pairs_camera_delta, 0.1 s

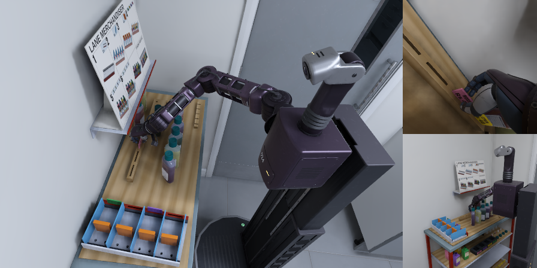R -281 32 1146, -9 46 88, -99 -14 -3, 20, tips 12 23 104, 20 56 105, 5 55 105, -9 34 55, -18 33 50. Base. Camera 954, 12 -67 -73

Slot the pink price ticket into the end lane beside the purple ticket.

position x=+0 y=+0 z=+0 rotation rx=+0.0 ry=-0.1 rz=+0.0 grip=-6 thumb thumb_x=+0 thumb_y=+5 thumb_z=+0 index index_x=+0 index_y=-5 index_z=+0 middle middle_x=+0 middle_y=-4 middle_z=+0 little little_x=+1 little_y=+0 little_z=+0 | base forward=+0 left=+0 turn_left=+0.0
